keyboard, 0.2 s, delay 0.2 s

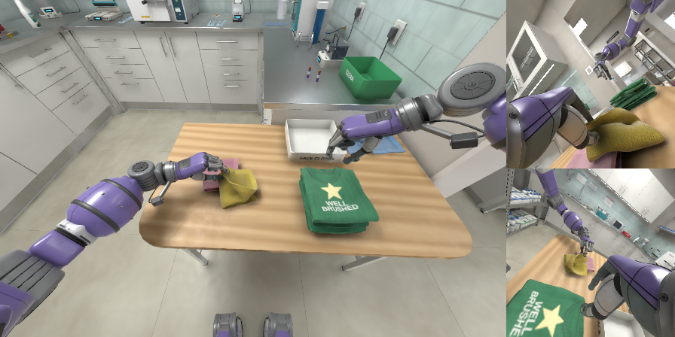R 218 317 287, -13 99 4, -96 -14 26, 17, tips 15 25 124, 15 69 126, 7 44 74, -10 40 66. L -98 441 326, 74 65 20, -62 76 -17, 8, tips 15 -30 124, 16 -64 125, 6 -44 74, -10 -41 66. Base. Head 0 52. Camera 1310, 0 78 62, 100 0 0

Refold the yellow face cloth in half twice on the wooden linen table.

L> a1 f1 x8 thumb 1 -11 -3 index 3 11 -3 middle 0 0 -3 ring 0 0 -3
